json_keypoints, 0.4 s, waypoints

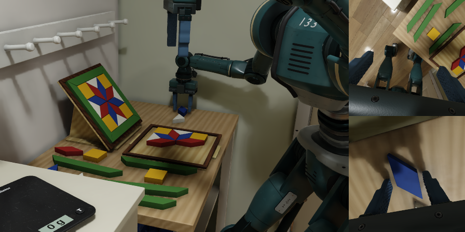R 229 -657 24, -1 -1 -100, -87 49 0, 53. L 415 38 415, 0 0 -100, 0 -100 0, 110. Base. Camera 597 877 567, -20 -92 -35, -98 20 4
{"right": {"points": [229.4, -655.8, 143.6, 260.7, -674.4, 23.6, 196.9, -638.8, 23.7]}, "left": {"points": [414.7, 38.2, 534.6, 414.8, -26.8, 414.6, 414.7, 103.2, 414.6]}, "base": [0.0, 0.0, 0.000]}

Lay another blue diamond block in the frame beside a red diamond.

{"right": {"points": [229.4, -655.7, 143.6, 252.3, -669.6, 23.5, 205.1, -643.3, 23.6]}, "left": {"points": [414.7, 38.1, 534.6, 414.8, -26.9, 414.6, 414.7, 103.1, 414.6]}, "base": [-0.1, -0.2, 0.000]}
